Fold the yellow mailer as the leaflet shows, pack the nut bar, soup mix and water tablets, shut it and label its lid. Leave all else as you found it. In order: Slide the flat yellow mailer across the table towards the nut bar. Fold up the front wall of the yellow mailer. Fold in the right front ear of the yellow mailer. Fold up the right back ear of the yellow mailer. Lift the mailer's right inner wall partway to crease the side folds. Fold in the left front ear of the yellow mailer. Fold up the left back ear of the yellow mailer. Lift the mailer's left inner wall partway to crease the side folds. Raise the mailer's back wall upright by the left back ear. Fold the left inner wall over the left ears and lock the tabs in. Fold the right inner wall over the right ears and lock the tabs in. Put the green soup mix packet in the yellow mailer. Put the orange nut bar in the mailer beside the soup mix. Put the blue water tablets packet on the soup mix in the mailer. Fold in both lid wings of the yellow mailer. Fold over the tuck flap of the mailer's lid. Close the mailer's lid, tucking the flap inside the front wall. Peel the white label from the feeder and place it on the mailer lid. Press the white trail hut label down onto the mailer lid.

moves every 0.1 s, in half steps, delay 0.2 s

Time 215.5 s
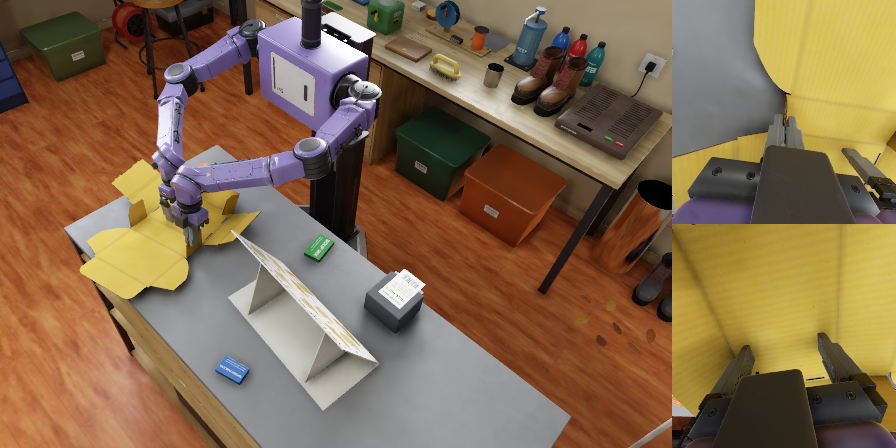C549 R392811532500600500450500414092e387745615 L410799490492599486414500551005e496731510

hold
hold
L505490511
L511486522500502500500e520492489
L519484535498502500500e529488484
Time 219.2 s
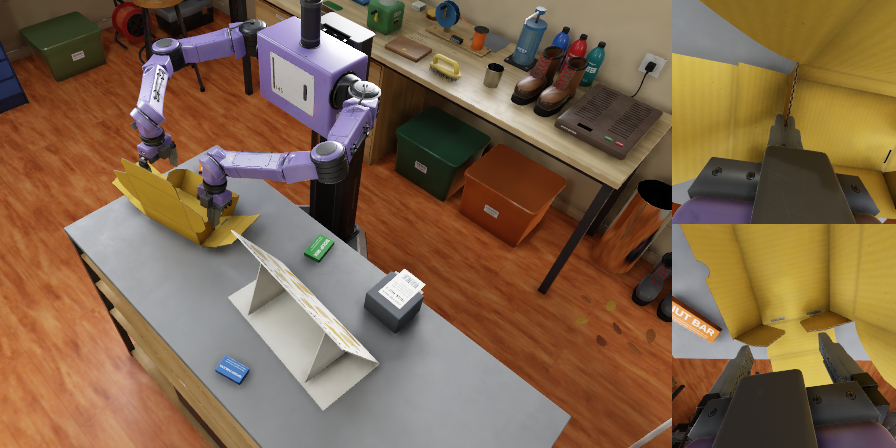C549 R379786548500600499448500415094e375733632 L422803511489598482415500552003e508728504

hold
hold
R500500498
hold
hold
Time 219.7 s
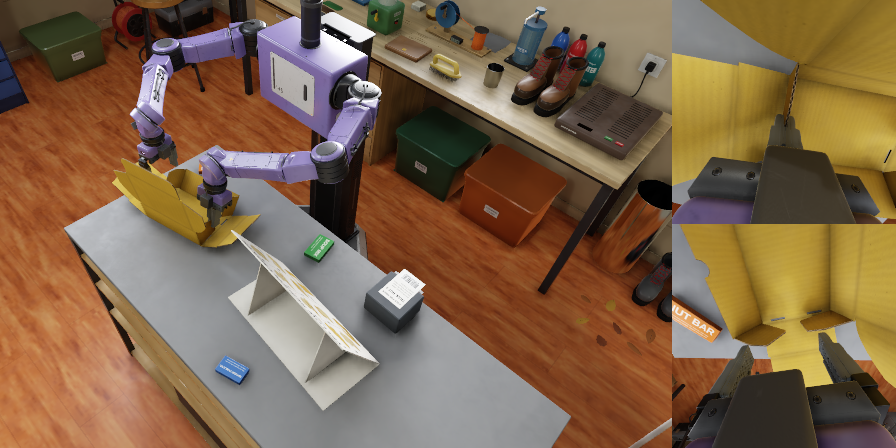C549 R379786548500600500448500415094e375733632 L422803511489598482415500552003e508728504

hold
R504518501 L501512496502500498490
R506534503
R506542503
R500534498
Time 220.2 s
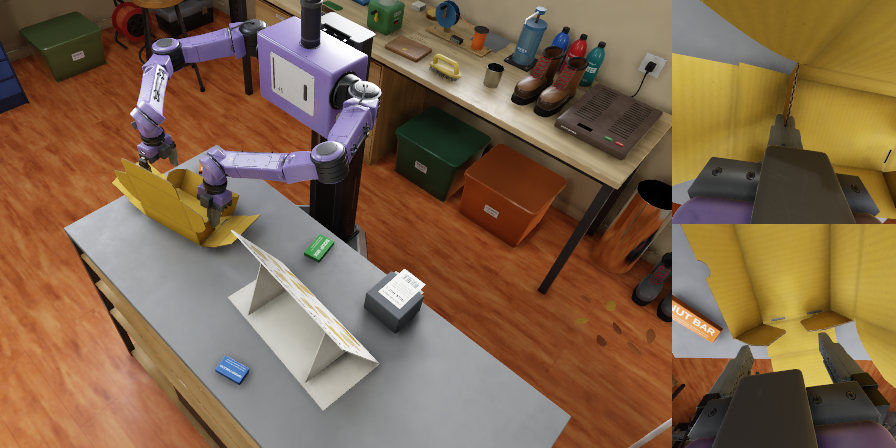C549 R379787549500600500448500415094e375734633 L422803511489598482415500552002e508728504

R494522485
R488514474500500500492
R485516465e514516472 L500512498
R485518465500500500487e514516472
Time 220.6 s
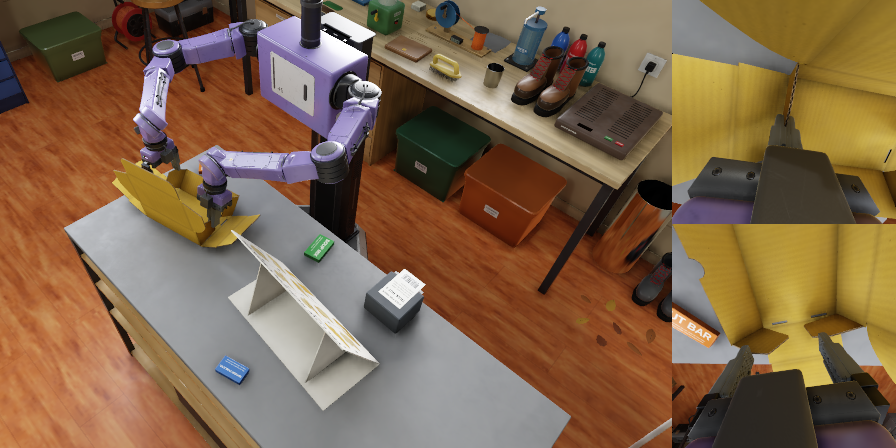C549 R379791549500600500448500415094e375735632 L422803511489598482415500552002e508728504

R488522470
R490522474
R492524483
R496528487498500502494 L500512498502500498510
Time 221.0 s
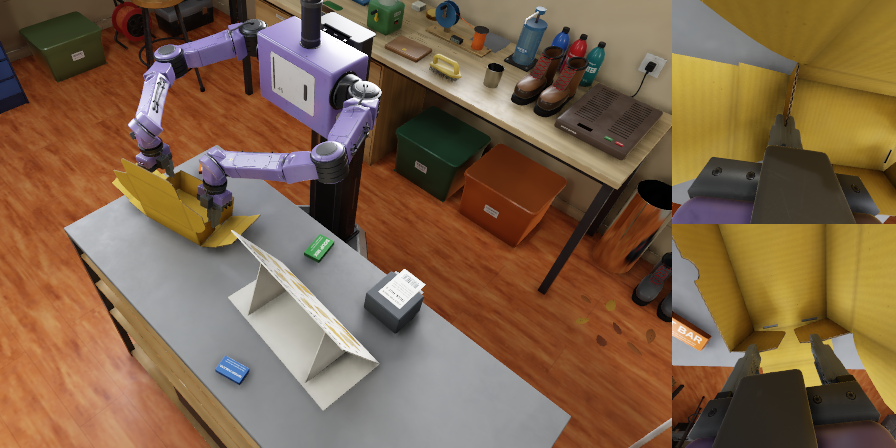C549 R377792544501600501448501415073e378736627 L422803511489598482415500552002e508728504

R499528496 L500512498502500498508
R499528496 L498510500500500498507
L498506500500500500500
hold
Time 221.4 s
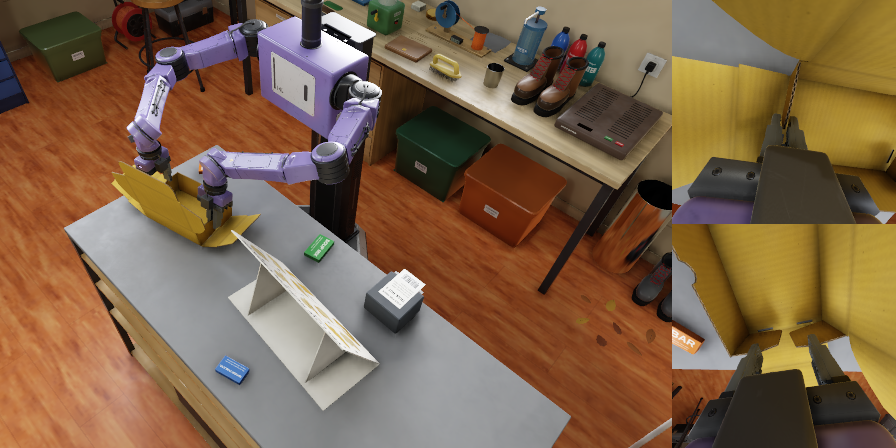C549 R377794541499600499448499415066e379737625 L423803511489598482415500552010e508729504

R500528502
L498498500
L500464502
L501426504
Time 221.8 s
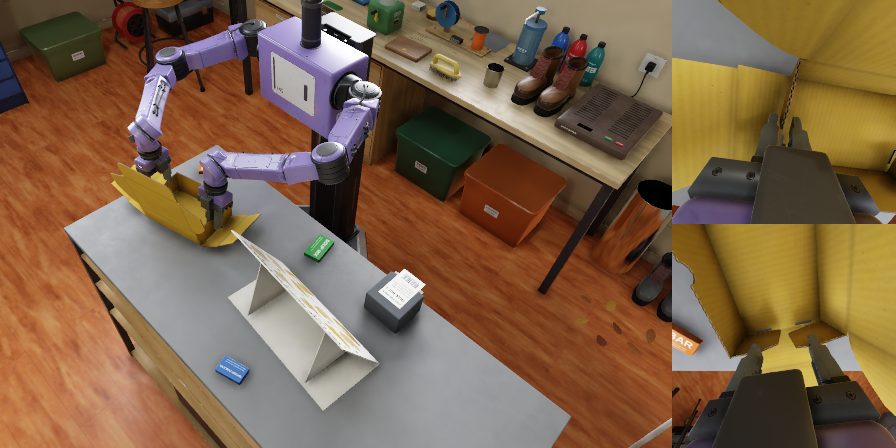C549 R377794541499600499448498415066e379737625 L423803511489598482415500552019e508729504

L512402502506500503500e534456491
L528406500511502508500
L551426493520502515500
L574446488525504522500
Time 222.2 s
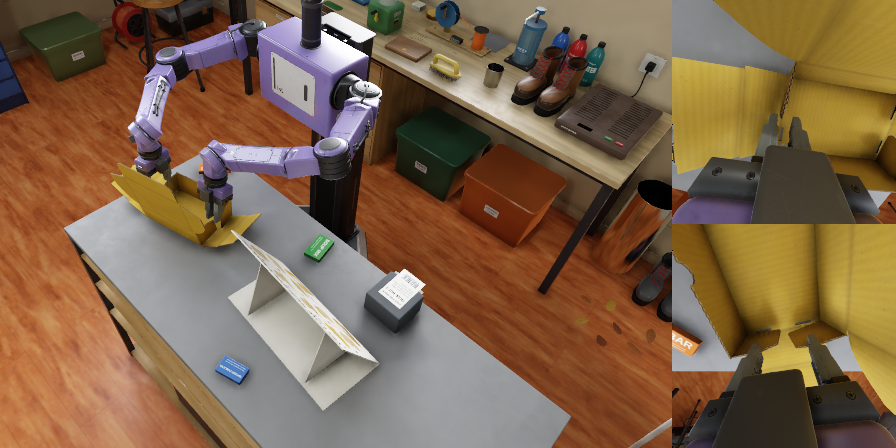C549 R377794541499600498448498415065e379737625 L424792512488598483415498552019e513723503

L587460484531504527500
L593468483532504529497
L594478479534504529500e664536511
L595490473534504529496
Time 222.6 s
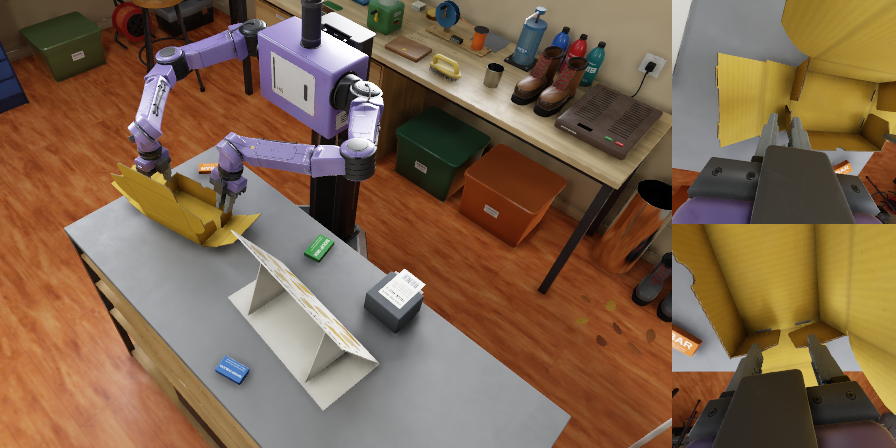C549 R377794541499600498448498415065e379737625 L436782510475597497417480553019e536723500

L596508463534504529500
L593524457534504529500
L581538457532504529500
L562550462529504526500
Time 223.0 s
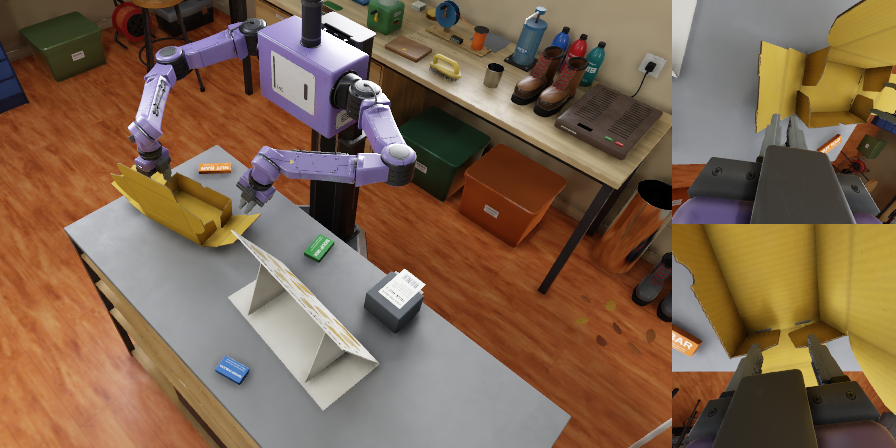C549 R377794541499600498448498415066e379736625 L452780506459590515424457548012e561728505

L532564476525504522500
L504572488520504517503
L490558497512502512500
L488536498507500505495
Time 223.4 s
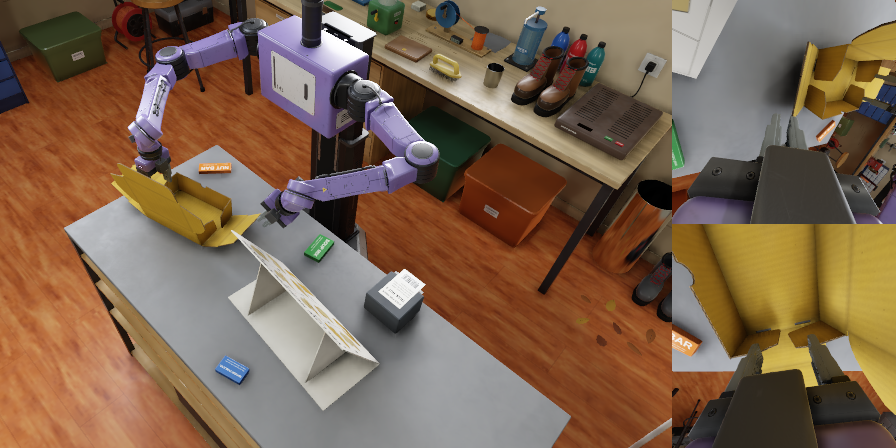C549 R377794541499600498448498415066e379736625 L462787501448580529432440542012e569730510

L492514499502500502500
hold
hold
L496502497
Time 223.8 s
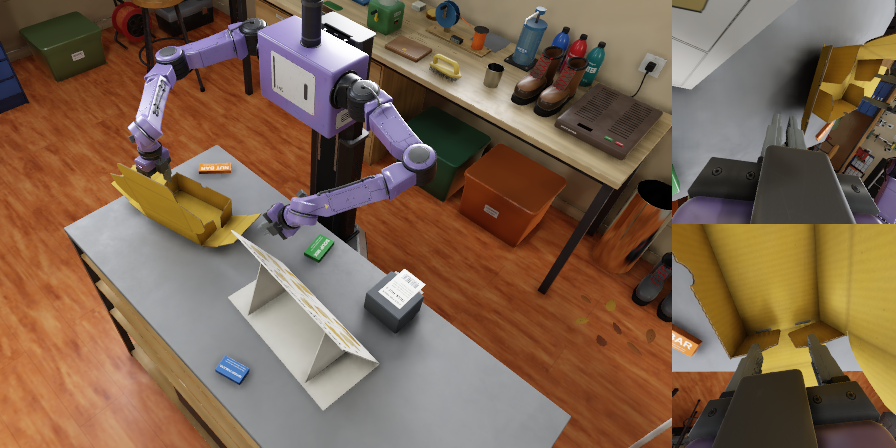C549 R377794541499600498448498415066e379736625 L461794501444575534436434539010e568732509

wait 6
L496500499
hold
hold
hold
L478510509508500511507
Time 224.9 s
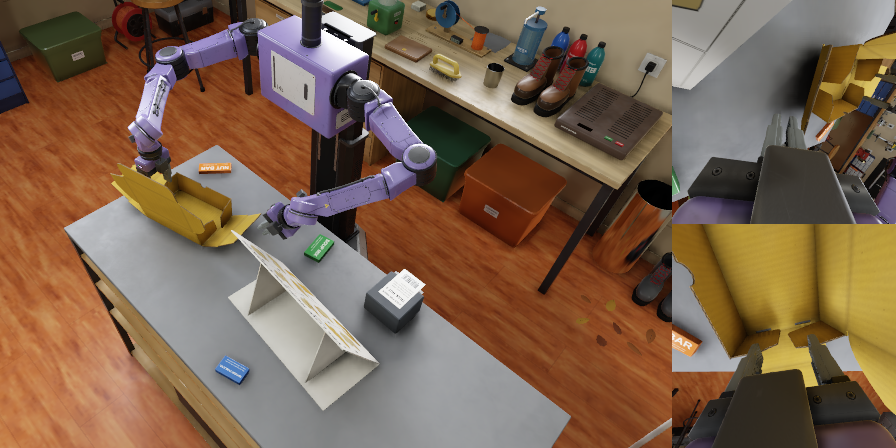C549 R377794541499600498448498415066e379736625 L461794501444575534436434540010e568732509

L463518521517498525526
L447518531518496529500
L443508530517496525528
L437492529510498516500
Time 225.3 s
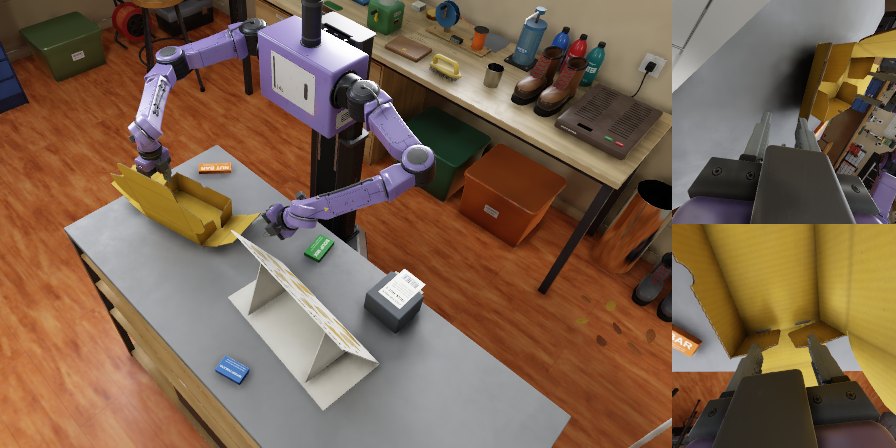C549 R377794541499600498448498415066e379736625 L457796504436567538442426534036e567733509

L434482527507500509500e470514486
L430478524
L426480520
L425480514
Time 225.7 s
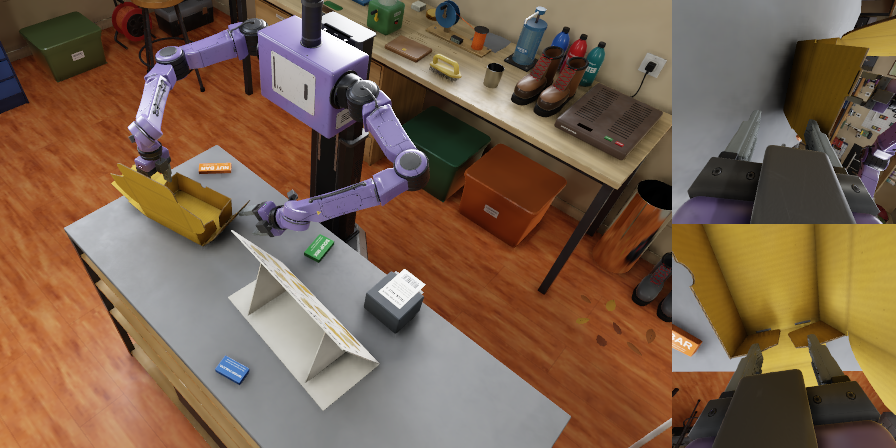C549 R377794541499600498448498415065e379737625 L447793509431560541448420530064e562736507

L424484511500498500504
L428490512500498502500
R500528502505500497496 L432496512
R499530504 L437502513502500502500
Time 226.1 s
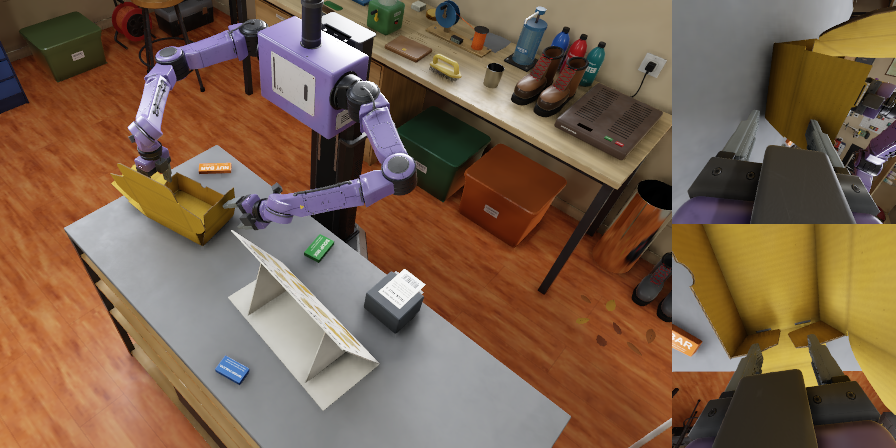C549 R377794541499600498448498415066e379737625 L435790512431560541448420530068e553736503

R499530504502500498497 L440504512502500502504
R499532504502500498500 L440504512503500505500
R499532504502500498496 L442504510e454518495
R501536504 L456504508e468514497
